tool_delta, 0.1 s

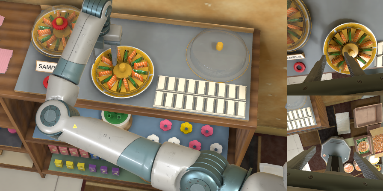R 426 1068 575, 0 100 0, 88 0 -47, 128. L -147 1292 907, 0 100 0, 99 0 -13, 60. Base. Camera 2213, -1 86 51, 100 1 0

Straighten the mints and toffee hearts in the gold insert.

R500500500 L499499501500500503500 B500500500
